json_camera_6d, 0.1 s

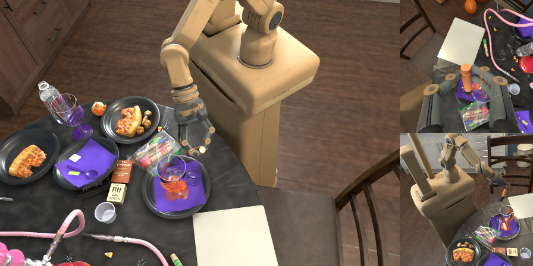R -1 36 719, 24 91 34, -88 35 -33, 14, tips 0 -14 121, 10 14 123, -10 15 123. Camera 923, -3 -56 -83
{"arm": {"position": [-0.001, 0.036, 0.719], "rotation": [0.423, 0.223, -0.878, -0.875, 0.352, -0.332], "gripper": 0.014, "thumb": [0.000, -0.014, 0.121], "index": [0.010, 0.014, 0.123], "middle": [-0.010, 0.015, 0.123]}}

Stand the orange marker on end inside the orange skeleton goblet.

{"arm": {"position": [-0.036, 0.036, 0.715], "rotation": [0.215, 0.095, -0.972, -0.938, 0.299, -0.178], "gripper": 0.000, "thumb": [0.000, -0.001, 0.115], "index": [0.010, 0.003, 0.119], "middle": [-0.010, 0.004, 0.119]}}
